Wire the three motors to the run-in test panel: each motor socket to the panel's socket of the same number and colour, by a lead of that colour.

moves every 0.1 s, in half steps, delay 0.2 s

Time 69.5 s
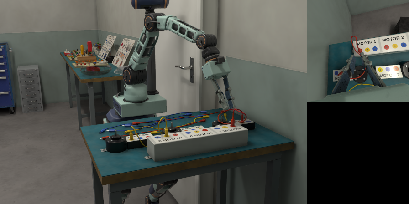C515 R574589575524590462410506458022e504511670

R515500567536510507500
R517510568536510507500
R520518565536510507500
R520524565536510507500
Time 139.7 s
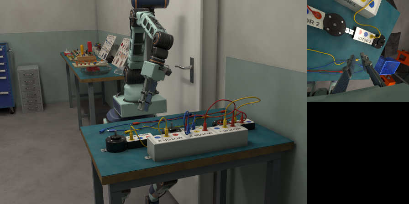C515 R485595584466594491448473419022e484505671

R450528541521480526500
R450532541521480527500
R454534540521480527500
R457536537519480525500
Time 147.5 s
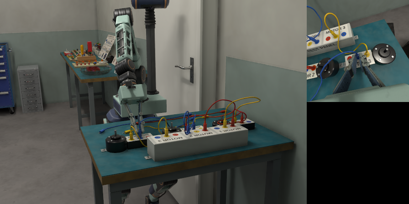C515 R483611560521578441405501468011e463504672

R499528504
R498530506
hold
R499530504
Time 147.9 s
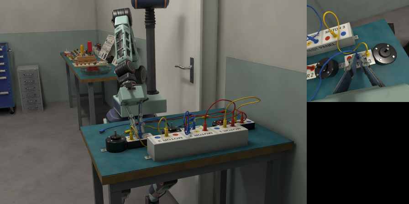C515 R483612560521578441405501468011e462505671

R499528502
R500514500
R500502500
R500500500
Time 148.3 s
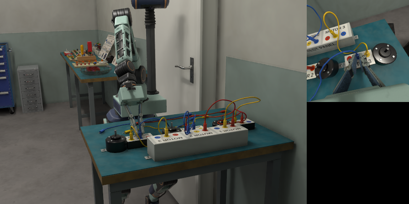C515 R483612560521578441405501468011e462505671

hold
R499500502
hold
R499500502502500501510
R499500502502500501506
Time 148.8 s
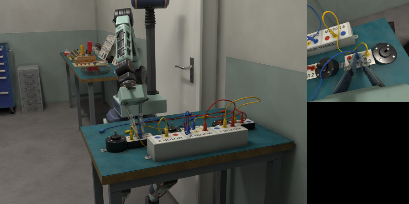C515 R483612560520579443405501468011e464504672

hold
hold
R500496500
R501484504
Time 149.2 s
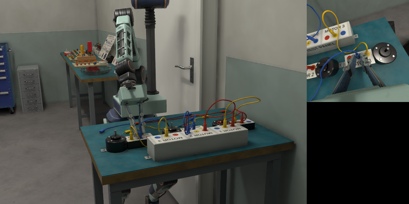C515 R483612560520580443405501468017e465504672

R503470511504502499500
R507452525513506498500
R514438536522510496500
R526438546529514494500
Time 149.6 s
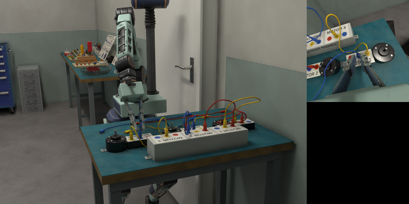C515 R483606563520582446405504470017e468502676

R536452553533516494500
R543468557537516495500
R551476560537516495500
R555490559537516495500
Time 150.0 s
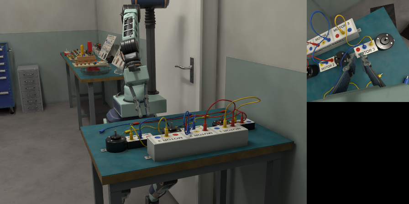C515 R491595574519592465402513483017e474499681

R557498558537516495500
R560506556537516495500
R562508557536516492500
R560512556536516492500
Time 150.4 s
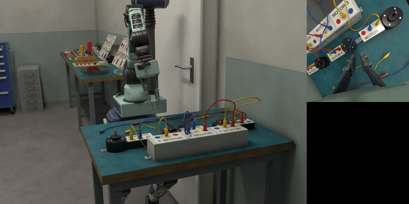C515 R503593587519598489402519499017e478500679

R560514556535516494500
R560518556537516495500
R559518554538516493500
R557522553536516492500
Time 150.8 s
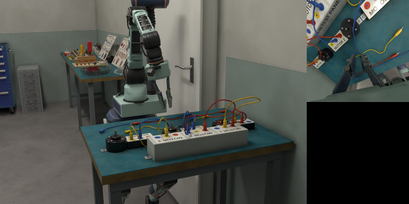C515 R516596599523597512404521517017e482503674

R555524553536516492500
R554526555536516492500
R553530552535516494500
R549534551533516494500
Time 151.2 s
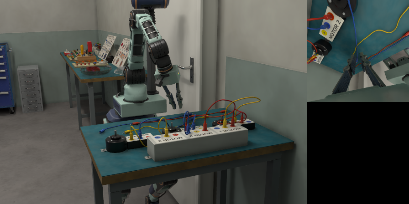C515 R528601611531589534408519534017e485507667

R543534545531514493500
R532526533525510495500
R521518521515506498500
R509508511507504498500
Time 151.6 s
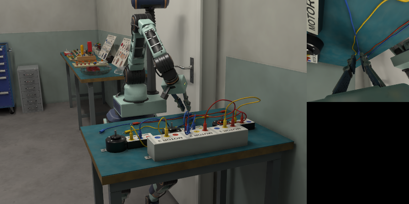C515 R537607620538578550412513546017e487512660

hold
hold
hold
R501506503503502499500
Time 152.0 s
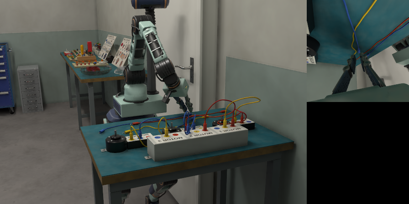C515 R538608622539576552413512548017e487513660

R503512509509506499500
R507520517518512497500
R510528522522516496500
R511534524525518495500
R511538524525518495500
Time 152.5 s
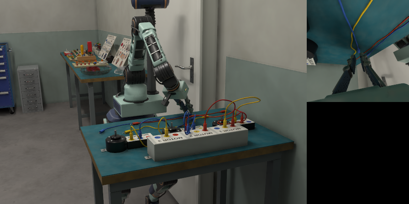C515 R539611624543572555416509553017e487514658

R509536519520514496500
R508530513513510498500
R506520508506506500500
R503512505
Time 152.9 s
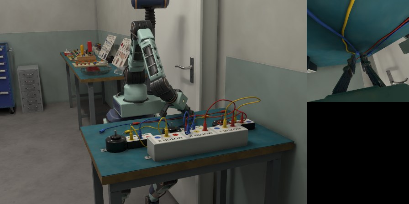C515 R541618629552560561423502564017e486520652

R501506503
hold
hold
R500500500500500500483
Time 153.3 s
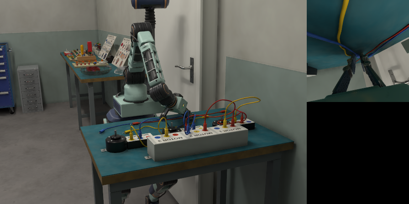C515 R542622630554558561425500566017e486521650

hold
hold
hold
hold
